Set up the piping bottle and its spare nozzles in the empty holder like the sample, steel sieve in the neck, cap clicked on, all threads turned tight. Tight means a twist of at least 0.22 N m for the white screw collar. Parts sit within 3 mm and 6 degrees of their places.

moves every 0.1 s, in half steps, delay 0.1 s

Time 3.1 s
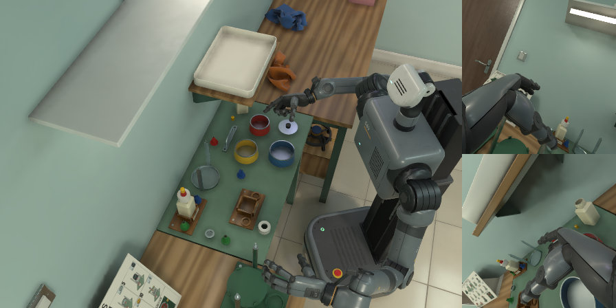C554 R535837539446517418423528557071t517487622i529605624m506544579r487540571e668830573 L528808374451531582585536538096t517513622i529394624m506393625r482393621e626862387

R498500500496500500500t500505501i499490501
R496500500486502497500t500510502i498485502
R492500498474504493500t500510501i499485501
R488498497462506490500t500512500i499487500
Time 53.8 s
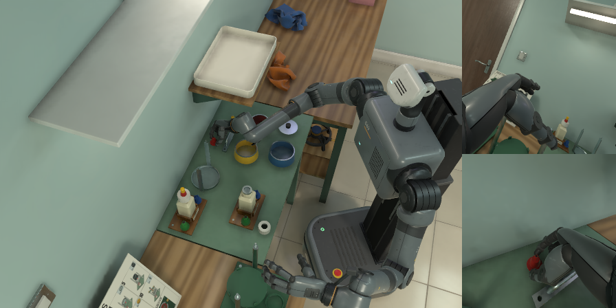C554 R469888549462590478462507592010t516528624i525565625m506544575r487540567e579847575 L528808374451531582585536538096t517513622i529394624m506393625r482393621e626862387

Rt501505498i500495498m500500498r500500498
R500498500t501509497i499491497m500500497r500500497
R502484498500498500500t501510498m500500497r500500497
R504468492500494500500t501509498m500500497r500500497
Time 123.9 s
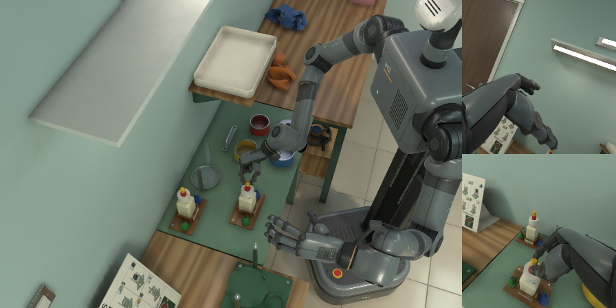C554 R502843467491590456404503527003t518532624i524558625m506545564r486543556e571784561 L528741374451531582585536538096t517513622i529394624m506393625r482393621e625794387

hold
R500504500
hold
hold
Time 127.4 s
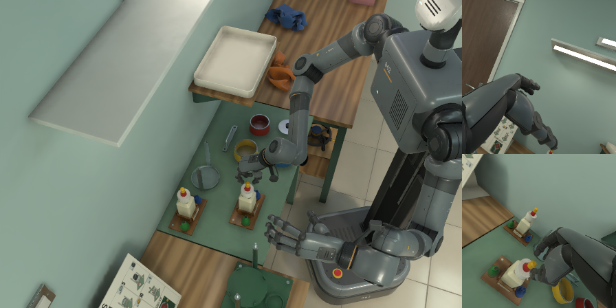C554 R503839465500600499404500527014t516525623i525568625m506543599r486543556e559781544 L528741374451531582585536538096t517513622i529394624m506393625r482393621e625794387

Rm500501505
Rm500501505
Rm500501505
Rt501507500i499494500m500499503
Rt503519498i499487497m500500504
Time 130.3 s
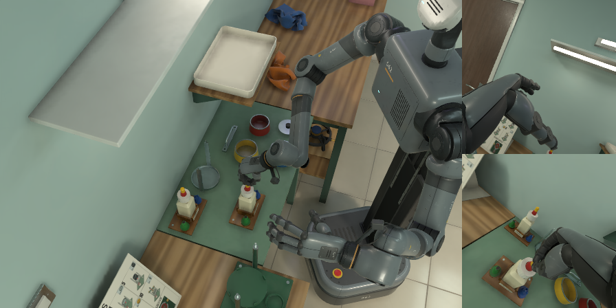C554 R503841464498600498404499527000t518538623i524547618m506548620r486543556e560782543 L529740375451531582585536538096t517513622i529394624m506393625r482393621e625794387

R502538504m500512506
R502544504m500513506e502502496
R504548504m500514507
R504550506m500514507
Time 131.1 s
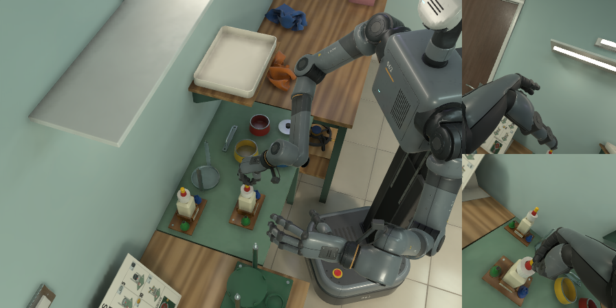C554 R502841464497600498404498527000t518539623i524548619m506559625r486543556e559781543 L528741374451531582585536538096t517513622i529394624m506393625r482393621e626794387

Rm500506502
Rm500505502
hold
R500506502
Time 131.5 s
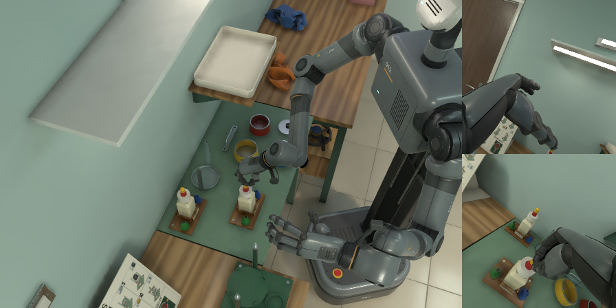C554 R503841464497600498404498527002t518539623i524548619m506566628r486543556e559781543 L528740374451531581585536538096t517513622i529394624m506393625r482393621e625794387

R500498506m500501500 L494504500
R502490508
R504486506i500498499
R504488504
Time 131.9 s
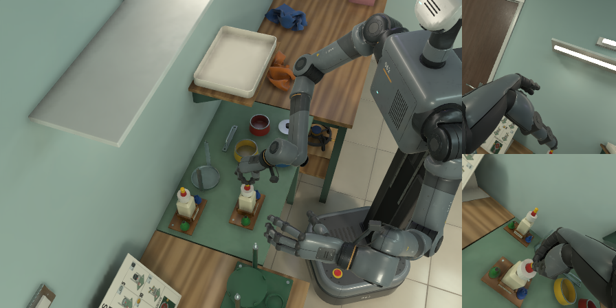C554 R503840465498600498404499527003t518540623i524550620m506567628r486543556e559781544 L527741374451531582586536538096t517513622i529394624m506393625r482393621e625794387

R502492502
R500496502
hold
hold
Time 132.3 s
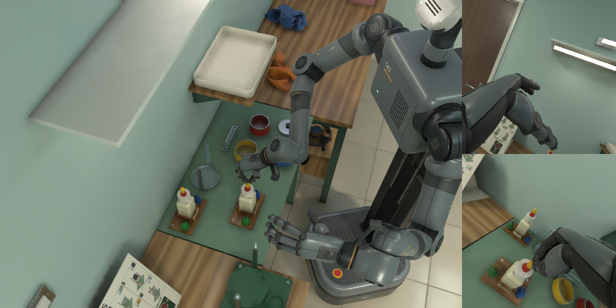C554 R503838465498600498404499527002t518540623i524550620m506567628r486543556e559781545 L528741374451531582585536538096t517513622i529394624m506393625r482393621e625794387

hold
hold
R500504496502500498500t499493501i501511505m500489492r500498510
R498506494504498496500t499489501i501514505m500474463
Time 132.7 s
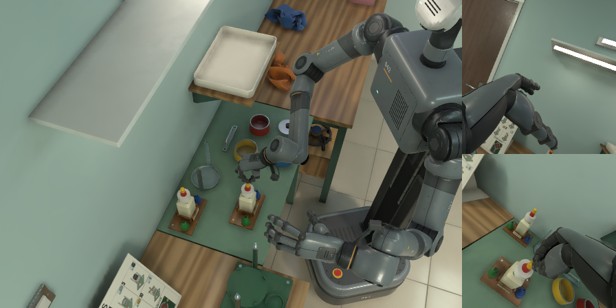C554 R503839465498600499404499527003t518539623i524552621m506565626r487542558e559781544 L528741375451531582585536538096t517513622i529394624m506393625r482393621e625794387

Rm500478453
R498504498m500491464r500500503
R500512504m500500484
R502518508t500499500m500500495
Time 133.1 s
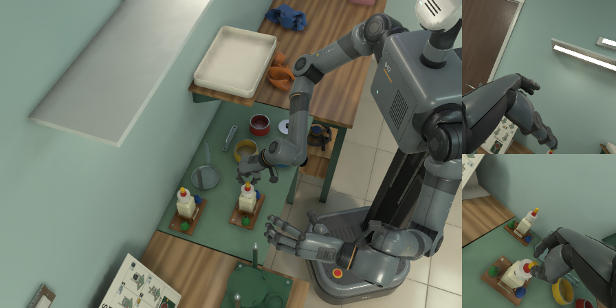C554 R503840464500600500403500526008t517529624i525564625m506543581r487540566e559781543 L527741374451531582585536538096t517513622i529394624m506393625r482393621e625794387

R504520508m500500495
R502516506m500501496
R500510502
hold
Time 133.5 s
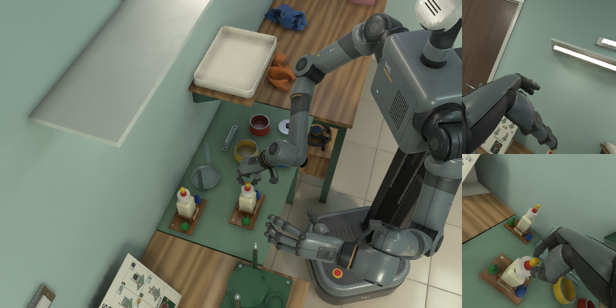C554 R503843466500600500403500526009t517529624i525564625m506544575r487540567e560782544 L528741375451531582585536538096t517513622i529394623m506393625r482393621e625794387

R502502500
hold
hold
hold
R500500502t500505500i499495500
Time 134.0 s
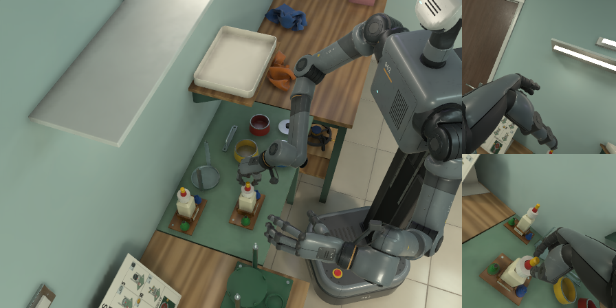C554 R503844466500600500403500526009t517529624i525564625m506544575r487540567e560782544 L528741374451531582585536538096t517513622i529394624m506393625r482393621e625794387

hold
R500500502t500505500i499494500
Rt501504499i500496499
R502498502t501508497i499491496m500500497r500500497
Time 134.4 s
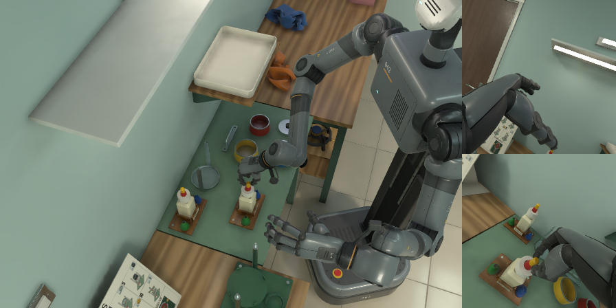C554 R503844466500600500403500526003t517532624i525561626m506544575r487540567e560782544 L527741374451531582585536538096t517513622i529394624m506393625r482393621e625794387

R502496500t501512496i499488495
R500494500m500500497r500500497
R500494500t502512497i499488496m500500497r500500497
R500496500m500500497r500500497
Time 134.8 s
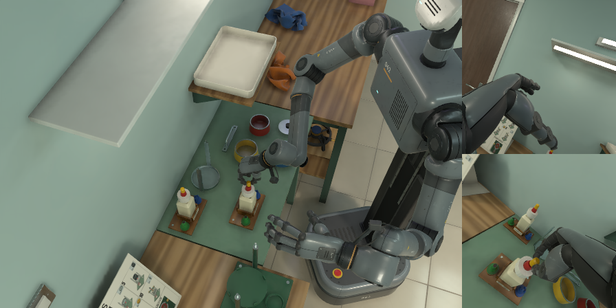C554 R503843466500600500403500526001t515534623i525559624m506544572r487540563e560782544 L528741374451531582585536538096t517513622i529394624m506393625r482393621e625794387

R500498500m500500497r500500497
Rt504511496m500500497r500500497
hold
Rm500500497r500501497
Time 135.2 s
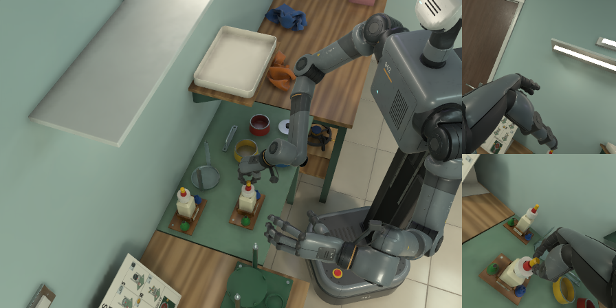C554 R503842466500600500403500526001t515535623i525559625m506544568r487541560e560782544 L528741374451531582585536538096t517513622i529394624m506393625r482393621e625794387

hold
R500498500t503511497m500500497
R500490500m500501498r500501499e494492502
R500482500
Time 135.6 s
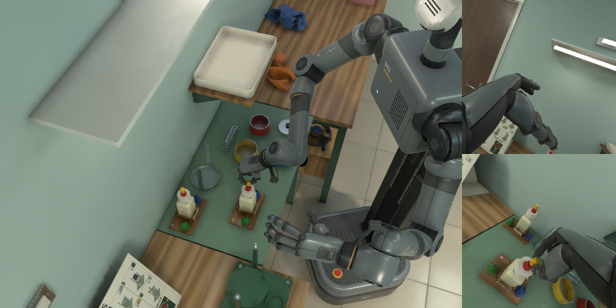C554 R503842466500600500403500526001t516534623i525559625m506544565r487542557e560781545 L528741374451531582585536538096t517513622i529394624m506393625r482393621e626794387

R500480502
R500482502
R500488500
hold
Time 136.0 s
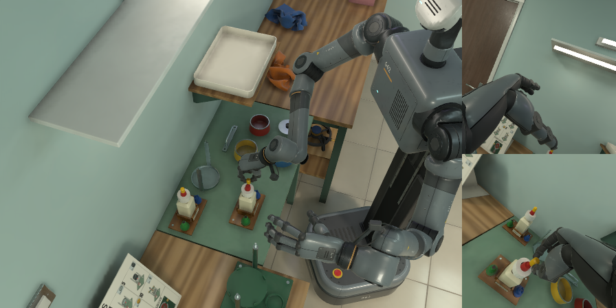C554 R503838467499600500403500526001t516534623i525559625m506545564r486542557e559780545 L528741374451531582585536538096t517513622i529394624m506393625r482393621e626794387

hold
hold
hold
R502502506502500504500
R505506512503500510500
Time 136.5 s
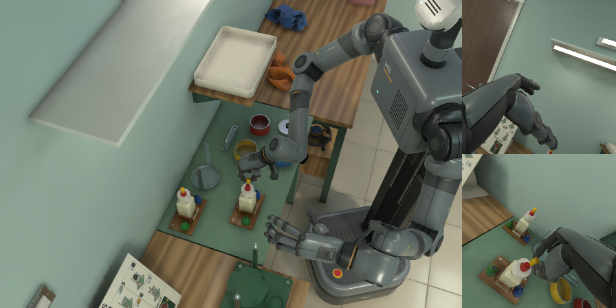C554 R503838467498600500403498526001t516534623i525559625m506545564r486542557e559780546 L527741374451531582585536538096t517513622i529394624m506393625r482393621e626794387

R505506514503500510500
R505506512502500508500
hold
hold
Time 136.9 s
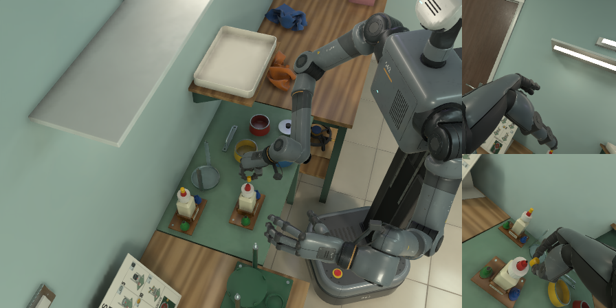C554 R504839469492600502404492526001t516534623i525559625m506545564r486542557e560781548 L528741375451531582585536538096t517513622i529394624m506393625r482393621e626794387

R500500502
hold
hold
R500500500500500502500
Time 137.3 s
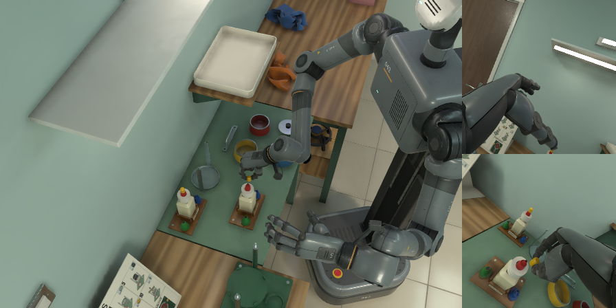C554 R504839469493600502404492526001t516534623i525559625m506545564r486542557e560781548 L527741374451531582585536538096t517513622i529394624m506393625r482393621e626794387

hold
hold
R497502488
R493504478
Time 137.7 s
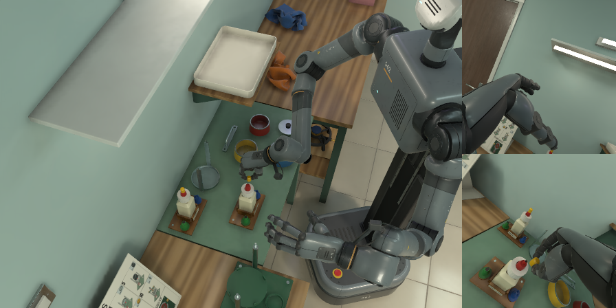C554 R504840469492600502404492526001t516534623i525559625m506545564r486542557e560781547 L528741375451531582585536538096t517513622i529394624m506393625r482393621e626794387

R493506482
R498510492
R500510498
R500510502
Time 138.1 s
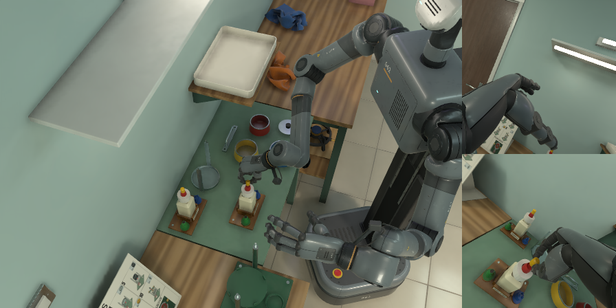C554 R503842466492600502404492526001t516534623i525559625m506545564r486542557e560782544 L527741374451531582585536538096t517513622i529394624m506393625r482393621e626794387

hold
R502502500
hold
hold
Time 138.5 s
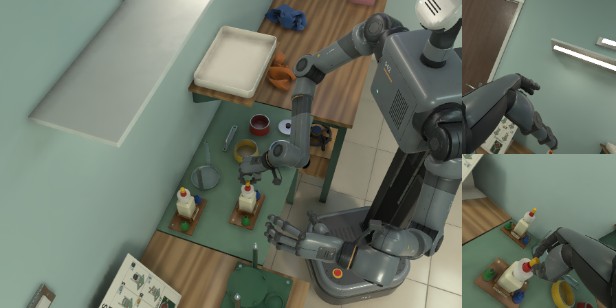C554 R503842466492600502404492526001t516534623i525559625m506545564r486542557e560782544 L528741374451531582585536538096t517513622i529394624m506393625r482393621e626794387

R500500500
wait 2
R500506500
R500510500
R500508500
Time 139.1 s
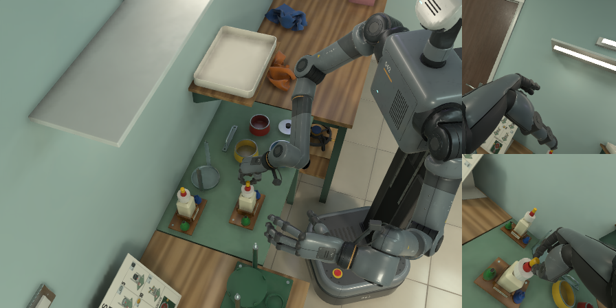C554 R503843466492600502404492526001t516534623i525559625m506545564r486542557e560782544 L528741375451531582585536538096t517513622i529394624m506393625r482393621e626794387

R500504500
hold
hold
hold
Rt500494500i500503500m500500503r500501500
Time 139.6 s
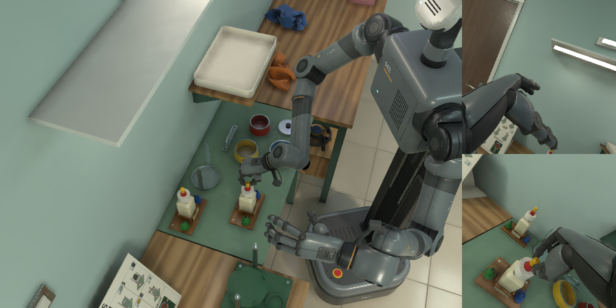C554 R503844466492600502404492526001t516534623i525559625m506545564r486542557e561782543 L528741375451531582585536538096t517513622i529394624m506393625r482393621e626794387

Rt501495500
Rt501495499m500500503
Rt500494500i500503500m500500503
Ri500503500m500500503
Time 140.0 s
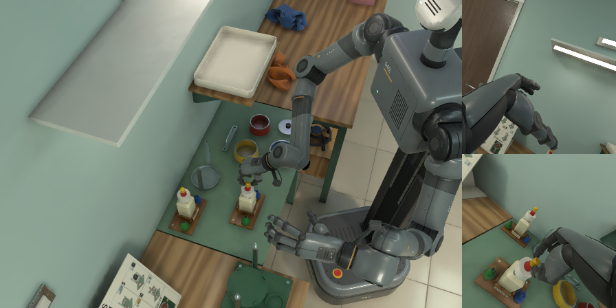C554 R503844466492600502404492526009t517528622i525562625m506545567r486543557e561782543 L528741374451531582585536538096t517513622i529394624m506393625r482393621e626794387

Rt499497501m500500503
Ri500503500m500500503
Ri500503500m500500503
Ri500503500m500501503
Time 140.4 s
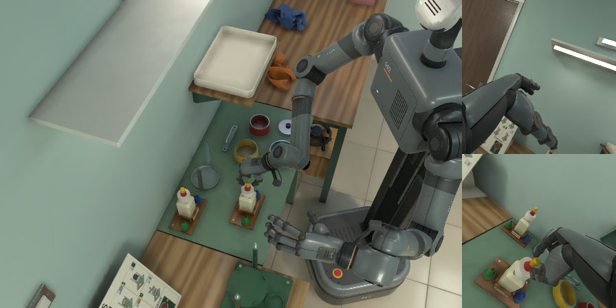C554 R503844466492600502404492526013t516525623i525565625m506545571r486543557e561782543 L528741374451531582585536538096t517513622i529394624m506393625r482393621e626794387

Rm500501503
Rm500501503
Ri500501500m500501503
R500498500500500498500m500501506
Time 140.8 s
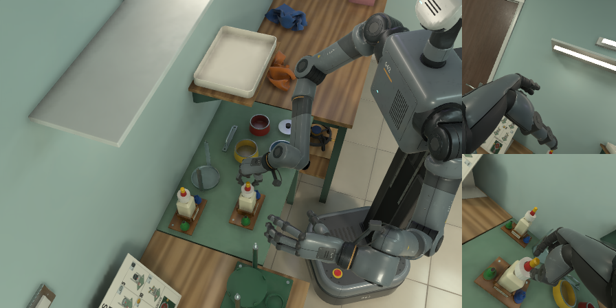C554 R503844466492600502404492526015t516525623i525568625m506546575r486543557e561782543 L528741374451531582585536538096t517513622i529394624m506393625r482393621e626794387

R500486498498500494500m500500506e490490501
R500472496498500492500m500499505
R500474496498500492500m500499504
R500482494498500492500m500499504
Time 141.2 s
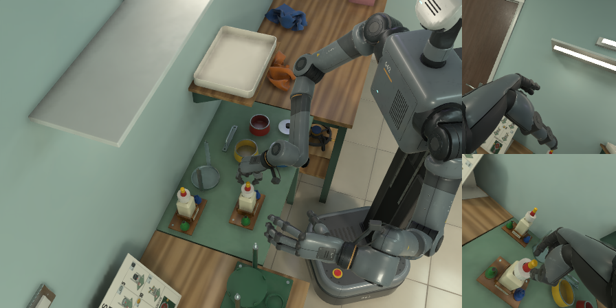C554 R503840465497600501404497526015t516525623i525568625m506545582r486543557e559780544 L527741374451531582585536538096t517513622i529394624m506393625r482393621e626794387

R498490496498500494500m500499504
R500496496m500499504
Rm500499504
Rm500499504
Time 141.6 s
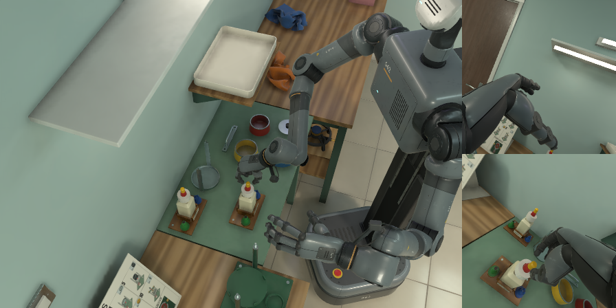C554 R503839464499600500403499526014t516525623i525568625m506544587r486543557e559780543 L527741374451531582585536538096t517513622i529394624m506393625r482393621e626794387

Rm500499504
Rm500499504
Rm500500505
Rm500500505
Rt501508500i499493500m500496501
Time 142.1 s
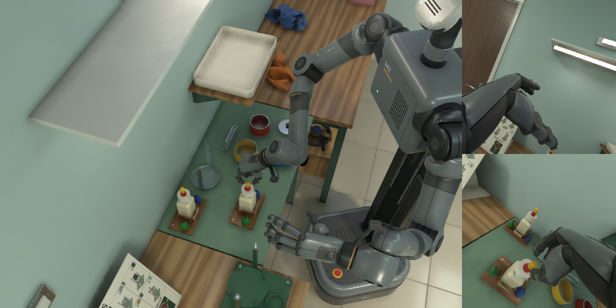C554 R503839465499600500403499526014t516525623i525568625m506543594r486543557e559780543 L528741374451531582585536538096t517513622i529394624m506393625r482393621e626794387

Rt504520498i499488497m500499504
Rt504519498i499487497m500500504
Ri499487496m500501505
Ri499489497m500501505
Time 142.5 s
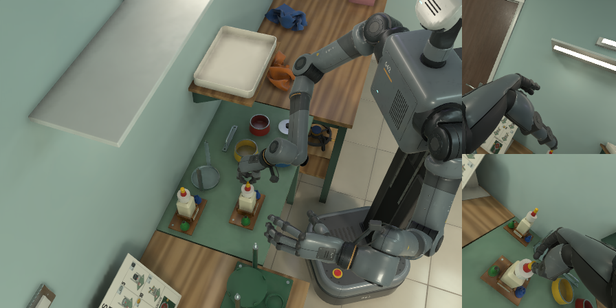C554 R503839465499600500403499526000t519542622i524556622m506542598r486543557e559780543 L528741374451531582585536538096t517513622i529394624m506393625r482393621e626794387

Ri499491497m500501505
Rm500501505
Rm500501505
Rm500501505
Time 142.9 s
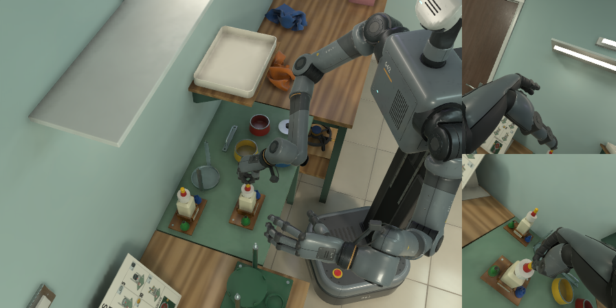C554 R503839465499600500403499526000t519541623i524552622m506543605r486543557e559780543 L528741374451531582585536538096t517513622i529394624m506393625r482393621e626794387

Rm500501505
Rm500502505
Rm500502505
Rm500502505
Rm500503504
Rm500503504
R500502500m500503504
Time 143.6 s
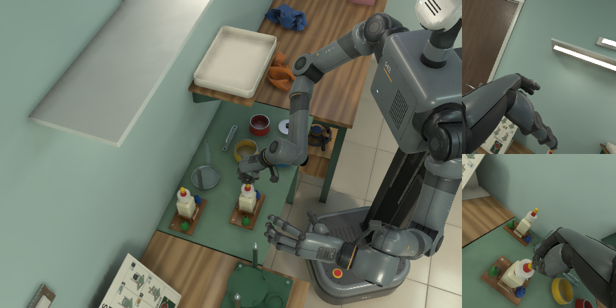C554 R503839465499600500403499526000t519541623i524552622m506547616r486543557e559780543 L528741374451531582585536538096t517513622i529394624m506393625r482393621e626794387

R500506502m500502504
R500508500m500503504
R500514500
R502518500m500501501
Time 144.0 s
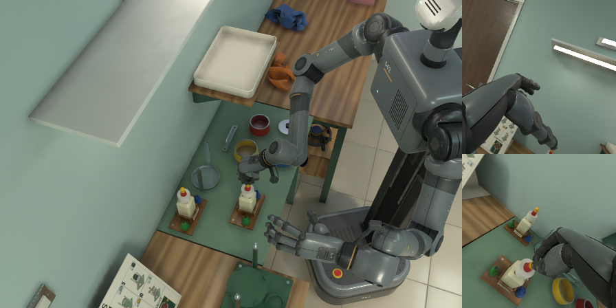C554 R503840464499600500403499526000t519541623i524553622m506551621r486543557e559781543 L528741374451531582585536538096t517513622i529394624m506393625r482393621e626794387

R506526502i500493496
R508534504t501508497i499488494 L500500500
R508534504t502513495i499486493m500501502
R506532506t504516493i499486493m500504504
